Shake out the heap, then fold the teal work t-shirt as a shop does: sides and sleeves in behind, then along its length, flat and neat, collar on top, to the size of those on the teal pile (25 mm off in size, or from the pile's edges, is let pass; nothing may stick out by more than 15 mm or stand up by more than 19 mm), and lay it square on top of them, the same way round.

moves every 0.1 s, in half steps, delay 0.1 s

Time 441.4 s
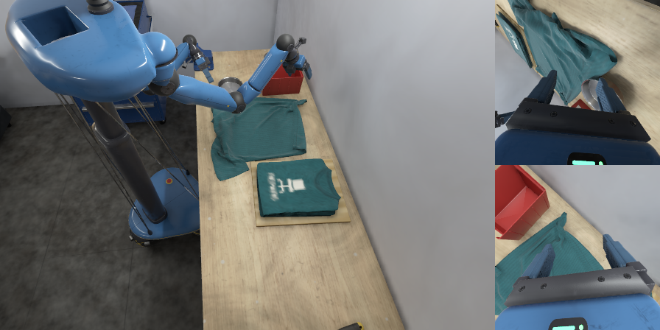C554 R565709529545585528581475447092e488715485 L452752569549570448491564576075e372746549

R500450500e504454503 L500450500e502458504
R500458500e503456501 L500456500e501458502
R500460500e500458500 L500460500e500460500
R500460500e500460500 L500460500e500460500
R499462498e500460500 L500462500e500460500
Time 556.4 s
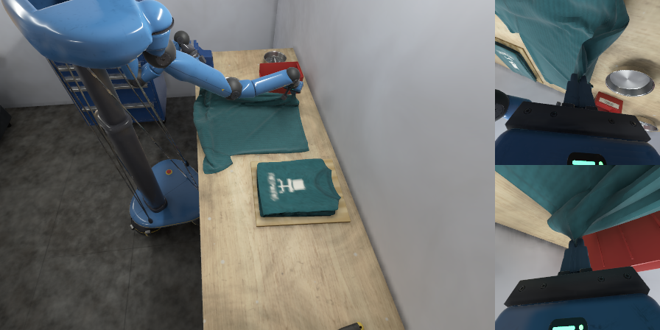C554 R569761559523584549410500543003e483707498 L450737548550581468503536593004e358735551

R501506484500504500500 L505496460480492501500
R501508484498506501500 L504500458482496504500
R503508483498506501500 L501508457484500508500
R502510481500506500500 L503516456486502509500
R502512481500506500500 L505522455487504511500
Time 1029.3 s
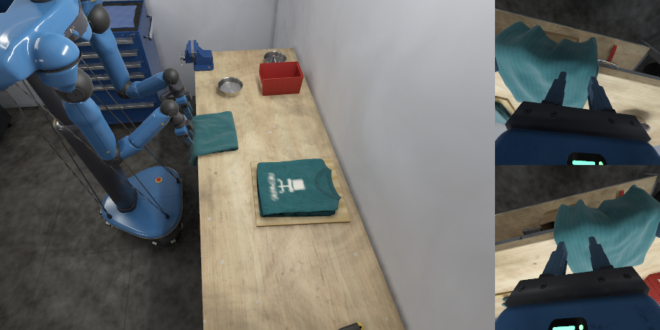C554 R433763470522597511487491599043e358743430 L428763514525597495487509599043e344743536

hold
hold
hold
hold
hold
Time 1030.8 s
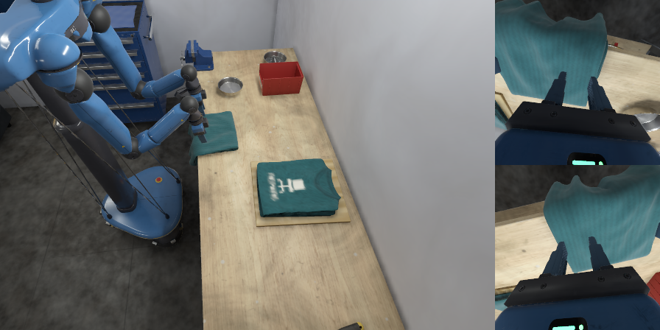C554 R451761473515598511487491599043e376741438 L446761516517598493488509599043e364740533

R564510509498500505500 L563510507500500504500
R562514508500500504500 L560514509500500504500
R554520507500500504500 L553522508500500504500
R543530506498500505500 L545530505498500505500
R531544505500500504500 L530544503498500505500
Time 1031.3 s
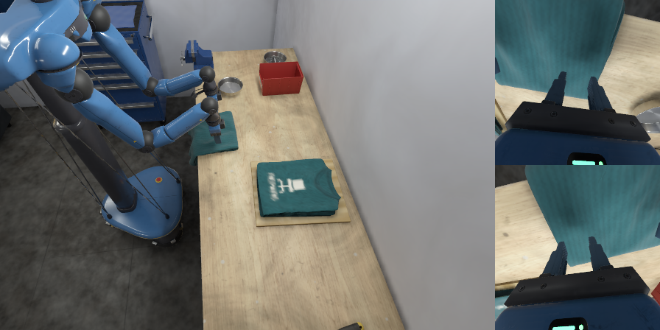C554 R468766475509599510487492599043e391736443 L462766518511599493488508599043e380735532

R519554502500500504500 L520552504500500504500
R509548500 L510548502
R504536500 L502536499
R500518500 L497520499
hold
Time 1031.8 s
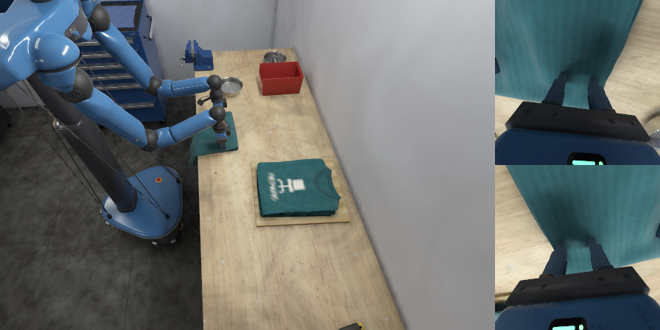C554 R472778475506599509488492599043e395734443 L466778519508599493487508599042e384733532

hold
R500502500
hold
hold
hold
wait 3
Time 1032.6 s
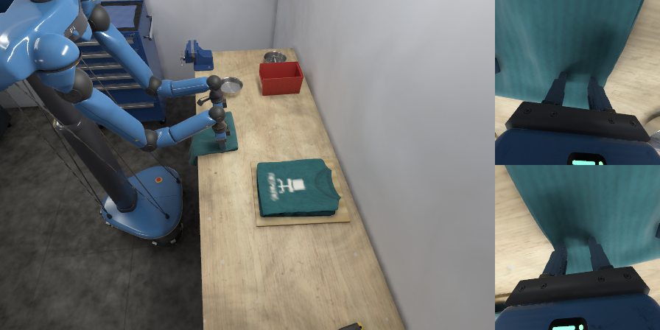C554 R472778475506599509488492599043e394734443 L466778519508599493487508599042e383733532

R500502500 L500502500
R500504500
L500504500
hold
R500504500
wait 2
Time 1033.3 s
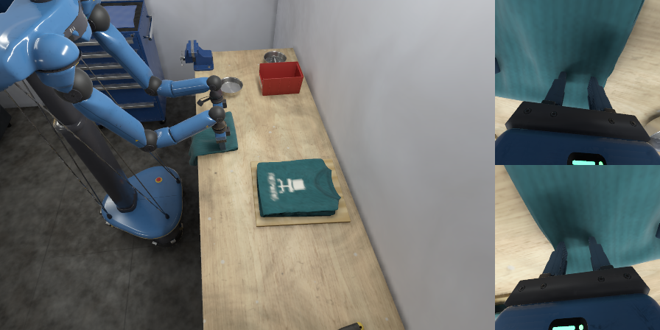C554 R472778475506599509488492599043e394735443 L466778519508599493487508599043e383733532

L500504500
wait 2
R501504502
R505504502 L504504500
R512504501 L512504501
R520504504 L521502501
R527504505 L528504502
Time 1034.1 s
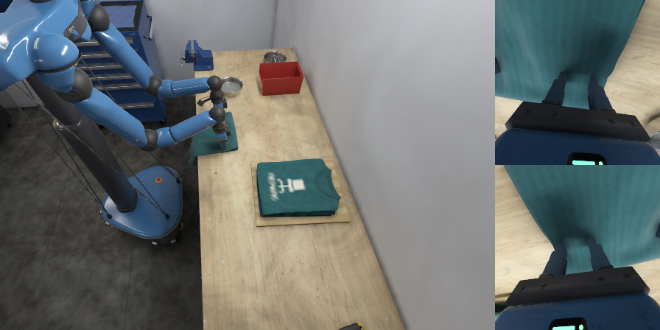C554 R473778475506599509488492599043e395734443 L467778519508599493487508599042e384733532

R530504503 L531504505
R530504503 L531504505
R524504504 L526506503
R520504504 L519504502
L510504502
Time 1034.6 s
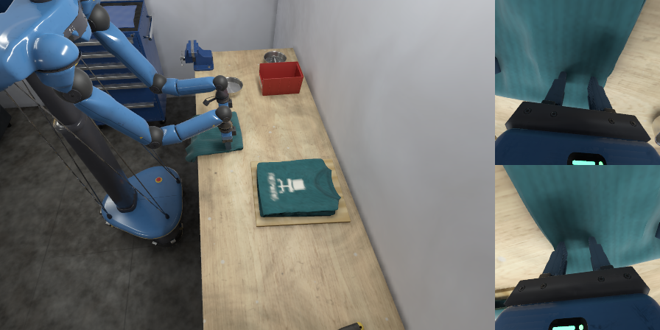C554 R479778476506599509488492599043e401731445 L474778519508599493487508599042e390729532

hold
hold
L504504500
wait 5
R505504502 L505504502
R510506502 L512506501
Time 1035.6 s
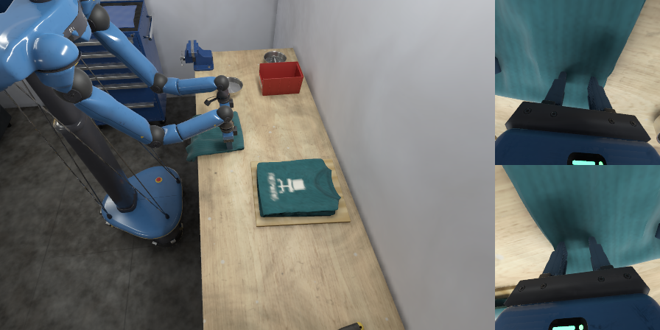C554 R480778476506599509488492599043e402730445 L475778520508599493487508599042e391728532

R517506503 L519506502
R524504504 L527506505
R529506504 L533506504
R531506505 L533506504
R531506505 L533506504
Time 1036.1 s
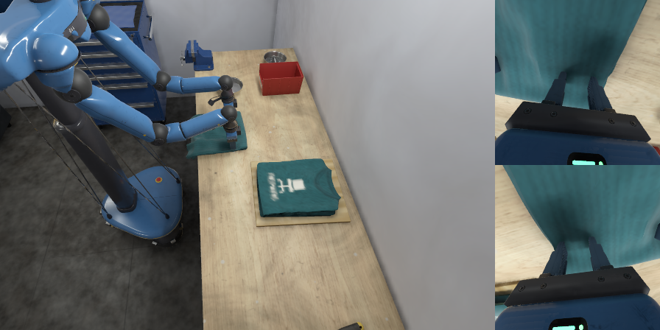C554 R485778477506599509488492599042e406728446 L480778520508599493487508599042e396725532

R531506505 L533506504
R530504503 L533506504
R529506504 L533506504
R526506503 L529506504
R521506503 L524506504
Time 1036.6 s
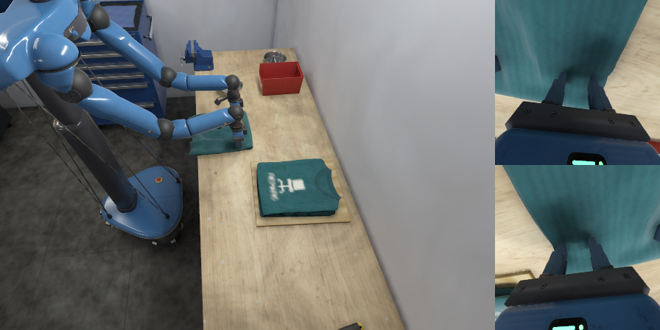C554 R493778478506599509488492599043e413723448 L488778521507599493487508599042e404719532

R514506502 L517506503
L510506502
R504506500
hold
hold
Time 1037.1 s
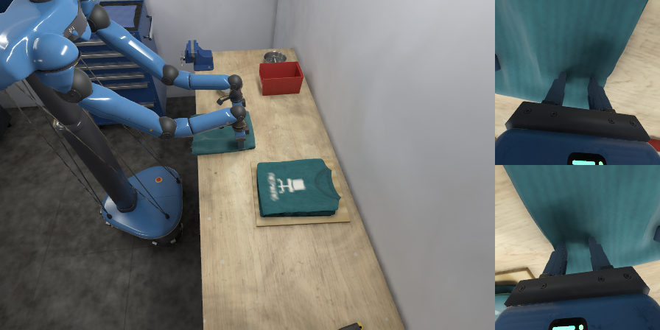C554 R495778478506599509488492599042e416721449 L490778521508599493487508599042e407716532

hold
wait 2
R503486501502498499500 L503486501499500498500
R503462501503498496500 L504464503498500496500
R502444499502498495500 L504444503499502494500
R498436496501494493504 L497434504501504493504
